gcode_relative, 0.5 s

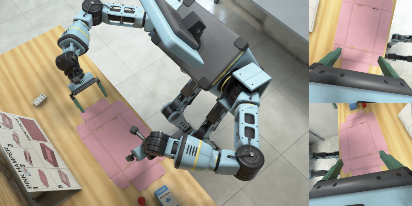R 558 -151 935, -5 70 -72, 100 -1 -8, 110. L 537 155 934, 6 -42 -90, -100 1 -7, 110. Base. Camera 829 609 2146, -33 -41 -85, -78 62 0

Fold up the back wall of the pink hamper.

T1 G91 G1 X30.3 Y34.4 Z-19.6 A0.0 B0.0 C0.0 S72.0
T2 G91 G1 X9.2 Y-45.7 Z-37.6 A0.0 B0.0 C0.0 S64.9
M100 (base) 0.6 -0.6 0.0
